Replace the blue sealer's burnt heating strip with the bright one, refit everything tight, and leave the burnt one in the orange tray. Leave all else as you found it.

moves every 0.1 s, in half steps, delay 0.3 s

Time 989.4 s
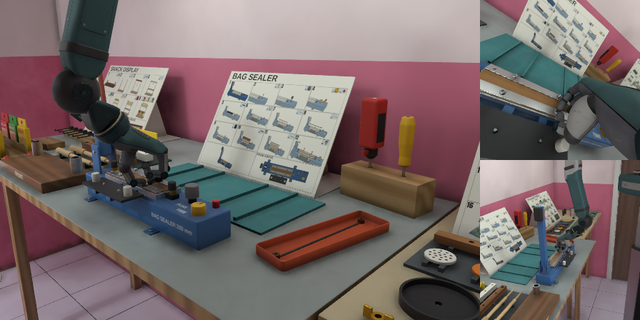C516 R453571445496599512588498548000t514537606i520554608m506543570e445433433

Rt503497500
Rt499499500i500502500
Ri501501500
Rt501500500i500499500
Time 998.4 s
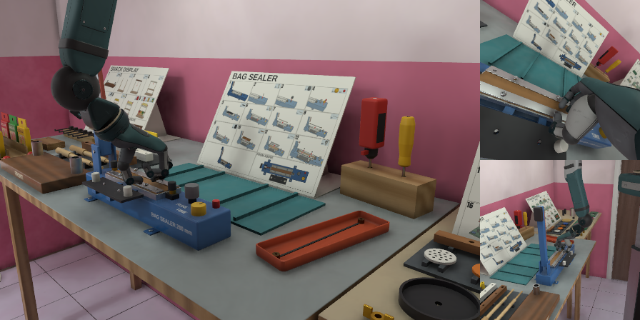C516 R453568446496599512588498548006t517532606i518562608m506544574e445431433

R518492520496490495500
hold
hold
R500502500
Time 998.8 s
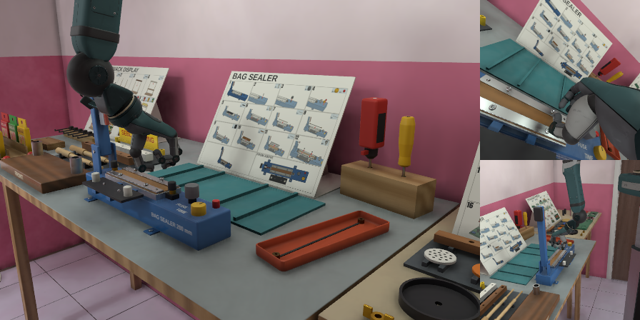C516 R458564451499600507583497556006t518532606i518562608m506544574e443425434

R500514500
R500528500
R500534500
R500530500
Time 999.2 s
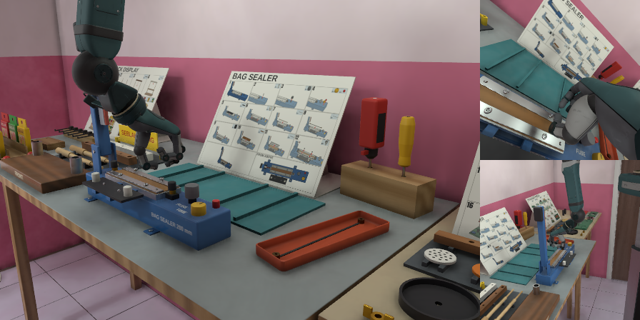C516 R459564452500600506582496558006t518532606i518562608m506544574e443425434

R500518500
hold
hold
hold
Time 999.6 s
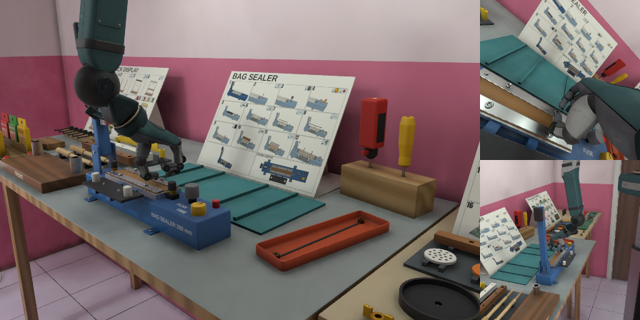C516 R459570452500600506582496558006t518532606i518562608m506544574e444431434

Rt500505500i501495500
hold
Ri500495500
Rt500497500i500495500
Ri500495500
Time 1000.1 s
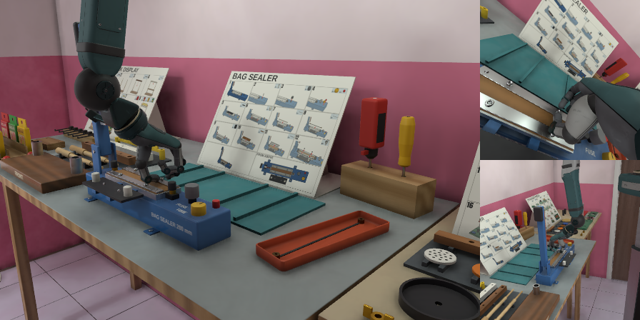C516 R459571452500600507582496558003t518534607i518560608m506544574e444431434

Rt500498499i500499499
R499500498t500502499i500498498m500500499
Rt501505498i501497497m500500497
Rt501505498i501496497
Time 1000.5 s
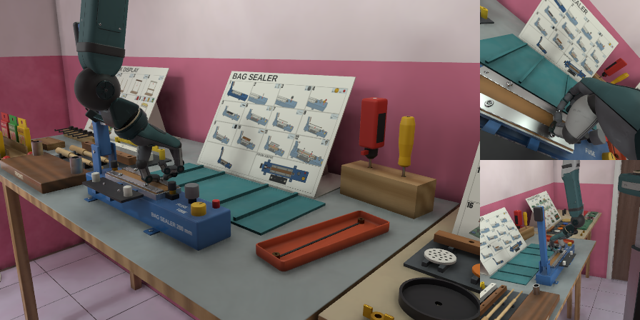C516 R459570452500600507582496558001t518533607i519555609m506544574e444431434

Rm500500497
Rt500504499i501494498m500500497
Rm500500497
Rm500500497
Rt500504498i501494497m500500497
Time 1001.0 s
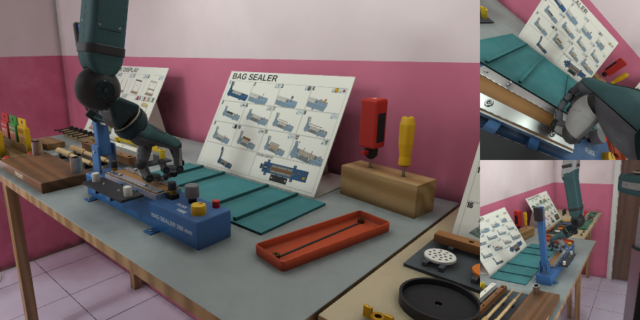C516 R459570452500600506582496558000t518536605i519555607m506544570e444431434

Rm500500497
hold
Rm500500497
hold
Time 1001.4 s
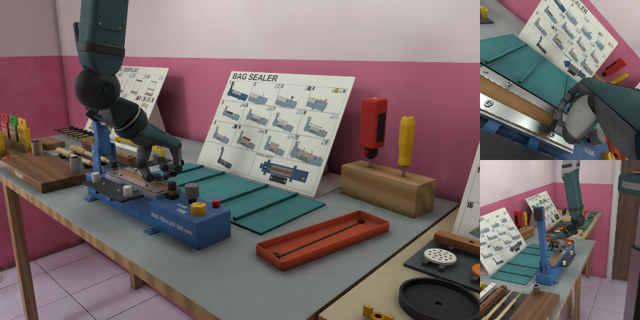C516 R459570452500600507582496558000t518536606i519555608m507544566e444431434

hold
Rm500501499
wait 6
Rt501503498i501498498m500500501
Rt500498500i500504500m500500502
Rt499497500i501505500m500500503
Rt496497500i503503500m500500503
Rt493499500i506500500
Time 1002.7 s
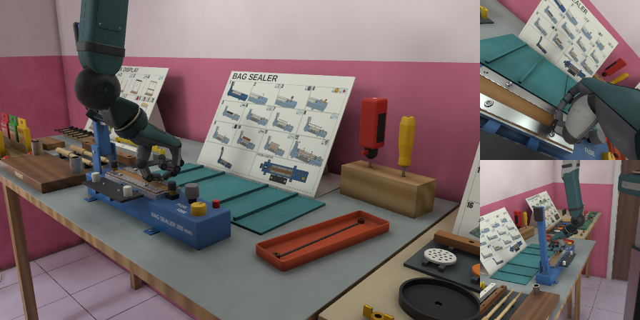C516 R459570452500600506582496558000t518536605i519556608m507545563e444431434

Rt492501500i508497500m500500502
Rt494502500i505496500
Rt499504500i501495499m500500502
Rt503507499i496493498
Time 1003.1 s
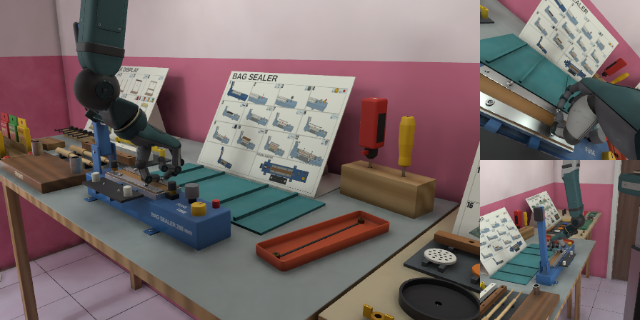C516 R459571452500600506582496558003t514534605i522559608m507545566e444431434

Rt506509498i495491497
Rt506506499i496494498
Rt506505498
Rm500500501
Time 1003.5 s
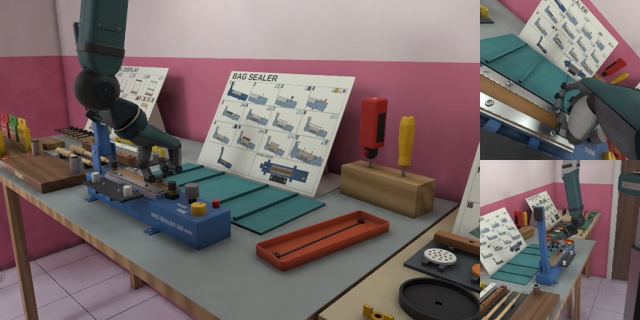C516 R459570452500600506582496558000t511538605i525553607m507545568e444431434

Rt506505497i497494496
hold
Rt506506496i497494496
Ri498494496
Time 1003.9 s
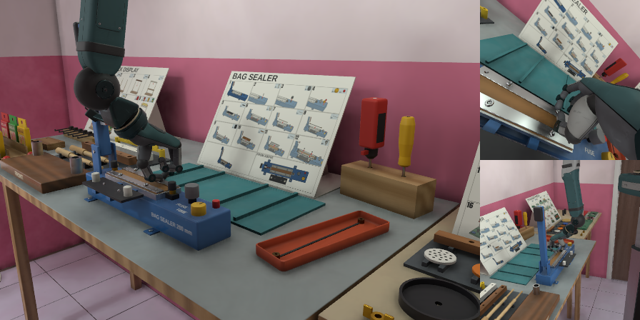C516 R459570452500600506582496558000t513538606i524554609m507545569e444431434

Rt505507496
hold
Rt502499499i499501499
Rt502498499i499504499
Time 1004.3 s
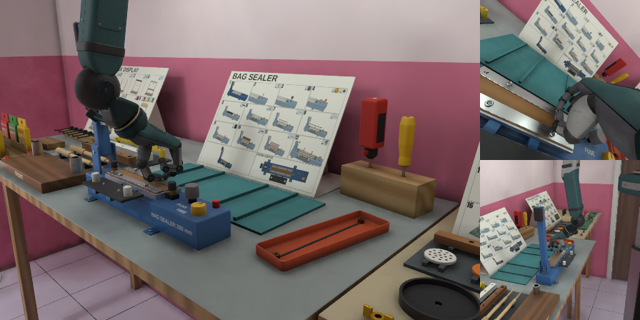C516 R459570452500600506582496558000t516537606i520554609m507545569e444431434

Rt501497499i499505499
Rt498498500i502503500
Rt494499500i505501500
Rt491501500i508498500
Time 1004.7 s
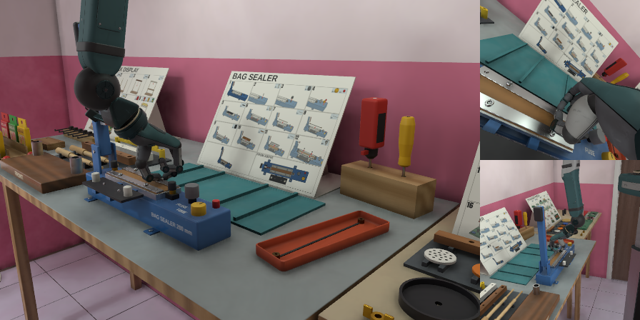C516 R459570452500600506582496558000t518536605i519556608m507545570e444431434

Rt491501500i507497500
Rt496503500i503495500
Rt502506500i498493499
Rt506508498i495491497
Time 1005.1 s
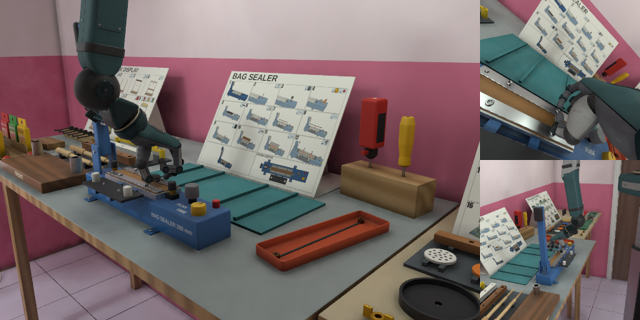C516 R459570452500600506582496558002t513534605i523559608m507545570e444431434

Rt507506498
hold
hold
Rt506505497
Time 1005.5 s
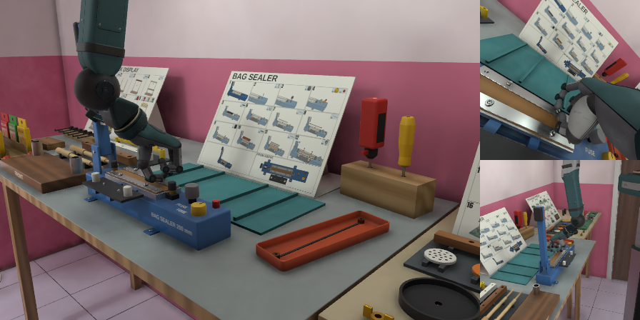C516 R459570452500600506582496558000t511539605i525553608m507545570e444431434

Ri497494496
Rt506506497
Ri497494496
Rt506506496i498494496
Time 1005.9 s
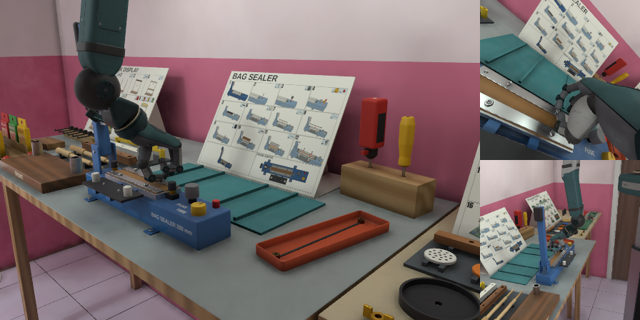C516 R459570452500600506582496558000t513538606i524553608m507545570e444431434

hold
Rt503499500i498501500
Rt502498500i499503500
Rt501497500i498505500
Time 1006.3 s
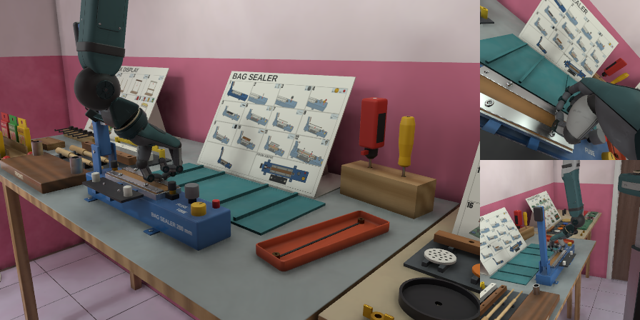C516 R459570452500600506582496558000t516537606i521554609m507545570e444431434

Rt499497499i500504499
Rt495499500i504502500
Rt492500500i508499500
Rt491502500i508497500
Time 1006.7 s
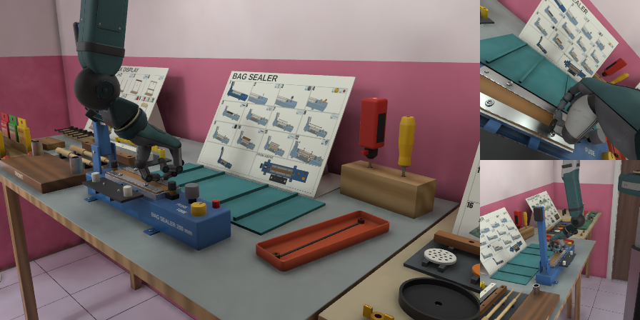C516 R459570452500600506582496558001t519535606i519557609m507545570e444431434

Rt494503500i505496499
Rt500505499i500494498
Rt504508498i496492497
Rt506508498i495491497
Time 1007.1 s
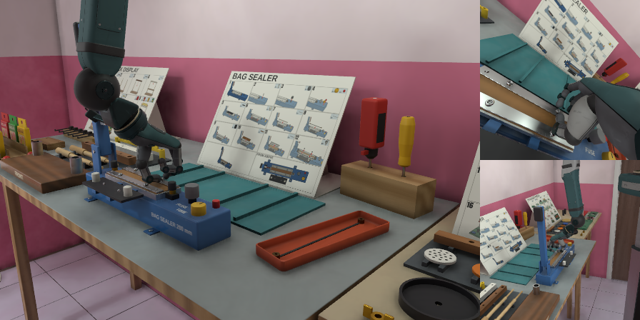C516 R459570452500600506582496558001t510535605i526558608m507545570e444431434

Rt505505499i496494498
Rt506505498
hold
Rt507505497i497494496
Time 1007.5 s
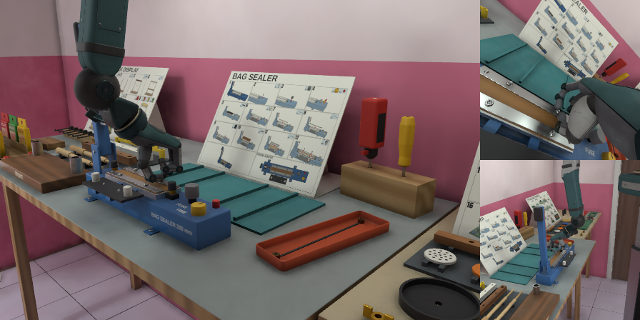C516 R459570452500600507582496558000t511539606i525553608m507545570e444431434

Ri497494496
Rt506506496i496494496
Rt505507496
Rt505507496
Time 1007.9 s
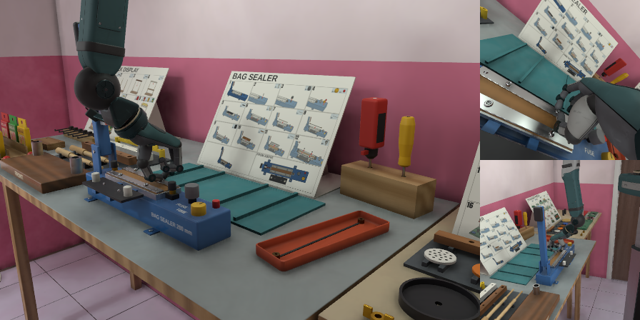C516 R459570452500600507582496558000t513537606i524554609m507545570e444431434

hold
Rt502499499i500502499
Rt502498499i500505499
Rt501497499
